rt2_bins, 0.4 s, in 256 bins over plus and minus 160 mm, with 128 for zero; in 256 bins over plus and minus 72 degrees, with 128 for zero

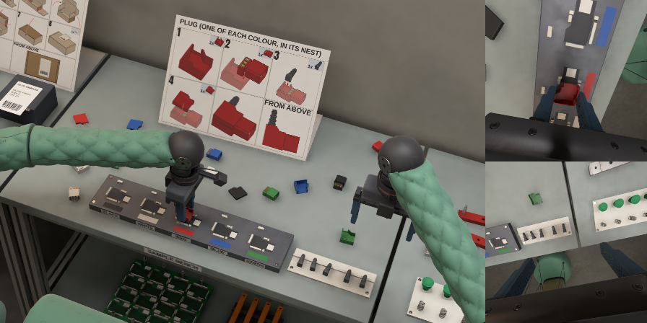R 686 -356 228, 0 0 -100, 0 -100 0, 110. L 696 104 52, 0 0 -100, -100 5 0, 35. Base. Camera -426 -402 1532, 65 21 -73, 36 -93 5

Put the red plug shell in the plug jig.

0 128 128 128 128 128 128 0 128 128 126 128 128 128 203 128 128 128
